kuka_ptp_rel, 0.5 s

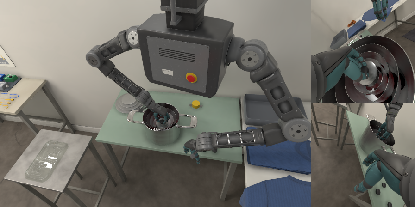R joints -17 48 -105 115 -53 -57 58, -142 -95 151, -7 -15 -99, 46 87 -17, 79, tips 15 0 124, 21 93 125, 4 94 126, -12 94 122. L joints -20 68 -70 118 -26 -12 31, 34 188 122, -1 -2 -100, -26 97 -2, 23, tips 16 -28 124, 24 -65 125, 6 -67 125, -11 -44 56. Torso joints 622. Base. Camera -692 -292 1171, 58 40 -71, 47 -87 -11

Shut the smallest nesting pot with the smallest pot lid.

R: PTP_REL {A1 0.05, A2 -0.02, A3 0.03, A4 0.03, A5 0.07, A6 0.01, A7 -0.06}
R: GRIP(78.6)
L: PTP_REL {A1 -7.69, A2 -2.88, A3 8.03, A4 -3.33, A5 -8.13, A6 2.36, A7 2.95}
L: GRIP(7.7)
